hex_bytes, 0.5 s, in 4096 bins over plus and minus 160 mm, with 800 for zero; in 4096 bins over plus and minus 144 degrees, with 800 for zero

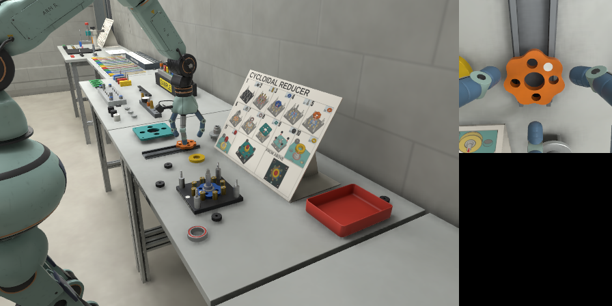R -154 459 1143, 1 100 0, 4 0 100, 78, tips 0 -47 146, 40 23 147, -40 23 146. Base. Camera 1305, 0 42 91, 100 0 0

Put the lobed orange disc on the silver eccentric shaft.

7D28118AF80180080873A800800800800800800800800800800800800
